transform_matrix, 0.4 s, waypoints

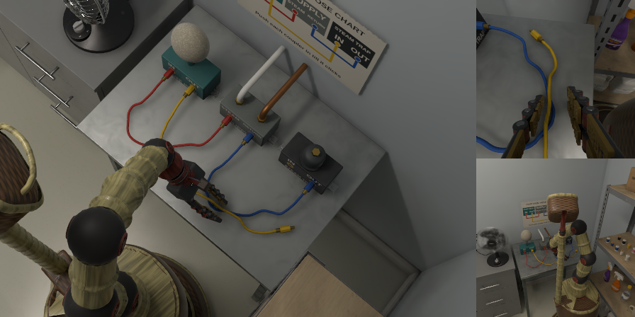R 388 7 869, 19 -58 -79, -95 -32 1, 39. Camera 88 -275 2681, 23 18 -96, 73 -69 5
matrix: 0.260 -0.947 0.189 0.388 -0.746 -0.321 -0.584 0.007 0.613 0.011 -0.790 0.869; gripper: 0.039

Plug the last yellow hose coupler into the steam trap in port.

matrix: 0.207 -0.963 0.172 0.392 -0.762 -0.269 -0.589 -0.004 0.614 -0.010 -0.790 0.913
